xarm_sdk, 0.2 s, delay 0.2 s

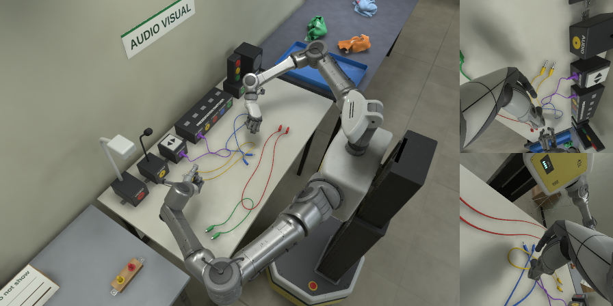R 526 -90 92, 11 38 -92, -85 52 12, 9, tips 17 33 123, 18 68 124, 7 47 80, -11 43 71. L 564 273 156, 30 -95 -8, 3 -7 100, 11, tips 17 -31 122, 18 -71 123, 7 -47 80, -11 -44 71. Base. Camera 49 790 1206, 34 -51 -79, -83 -56 0
right.set_servo_cartesian([525.9, -90.3, 92.3, 172.7, 22.2, -124.3])
right.set_gripper_position(72)
right.move_thumb(16.7, 32.7, 122.6)
right.move_index(18.1, 68.4, 123.9)
right.move_middle(6.7, 47.0, 80.5)
right.move_ring(-11.1, 43.4, 71.2)
left.set_servo_cartesian([563.9, 272.5, 155.7, 94.5, 0.4, 17.5])
left.set_gripper_position(93)
left.move_thumb(16.5, -31.2, 122.0)
left.move_index(17.8, -70.5, 123.4)
left.move_middle(6.7, -46.9, 79.9)
left.move_ring(-10.8, -43.8, 71.1)
base.move(0.0, 0.0, 0.0)

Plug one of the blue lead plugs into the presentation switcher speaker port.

right.set_servo_cartesian([519.5, -56.1, 78.9, 170.1, 1.1, -133.7])
right.set_gripper_position(71)
right.move_thumb(16.8, 32.8, 122.7)
right.move_index(17.8, 68.6, 123.9)
right.move_middle(6.6, 47.9, 80.1)
right.move_ring(-11.2, 43.5, 71.2)
left.set_servo_cartesian([563.9, 272.5, 155.6, 94.5, 0.3, 17.5])
left.set_gripper_position(95)
left.move_thumb(16.6, -31.1, 122.0)
left.move_index(17.8, -69.5, 123.2)
left.move_middle(6.6, -47.1, 80.3)
left.move_ring(-10.8, -43.9, 70.7)
base.move(-0.2, -0.2, 0.0)
